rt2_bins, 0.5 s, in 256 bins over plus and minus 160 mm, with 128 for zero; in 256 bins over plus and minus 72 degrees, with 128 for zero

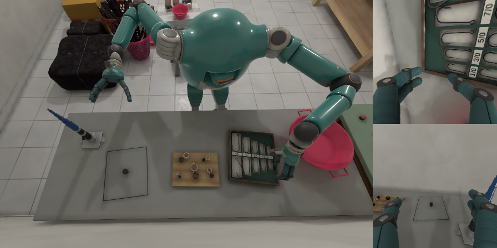R 266 -501 985, 99 -6 -14, -4 -99 12, 126, tips 0 -75 146, 12 74 147, -12 74 147. L 602 193 809, 37 -8 -92, -90 20 -38, 50, tips 0 34 146, 12 -33 146, -12 -33 147. Base. Camera 700 -221 1567, -43 4 -90, 10 99 -1

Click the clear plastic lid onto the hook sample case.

0 128 128 128 128 128 128 0 128 128 128 128 128 128 128 128 128 127 107 131 128 128 128 154 128 128 128 128 128 128 128 128 128 128 128 128
